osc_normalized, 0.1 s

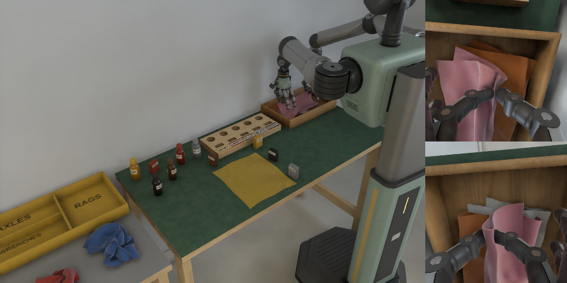R 660 -187 78, 3 0 -100, -99 -15 -3, 0, tips 0 -19 144, 23 77 145, 0 -1 144, -23 77 145. L 658 9 82, 3 1 -100, 99 14 3, 0, tips 0 8 144, 23 -78 145, 0 -10 145, -23 -77 145. Base. Camera -824 1104 1083, 75 -34 -57, -45 -89 -6

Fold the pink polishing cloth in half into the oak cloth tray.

[-0.042, -0.007, 0.031, -0.007, 0.020, -0.001, 1.00, 0.000, 0.000, 0.000, 0.000, 0.000, 0.000, 0.000, 0.000, 0.000, 0.000, 0.000, 0.000, -0.039, -0.004, 0.034, -0.009, 0.025, 0.001, 1.00, 0.000, 0.000, 0.000, 0.000, 0.000, 0.000, 0.000, 0.000, 0.000, 0.000, 0.000, 0.000, 0.000, 0.000, 0.000]
